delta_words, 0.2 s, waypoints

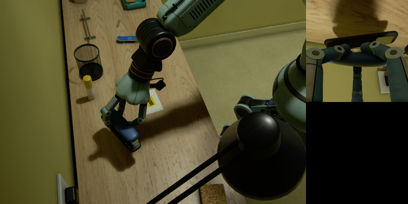R -92 671 445, -38 88 -29, 11 -27 -96, 32, tips 0 -22 144, 19 5 143, -26 16 146. Camera 769, 0 80 60, 100 0 0

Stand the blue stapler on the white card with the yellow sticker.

R right 23 away 44 cw 5 close 15t500507497i487502496m519488492
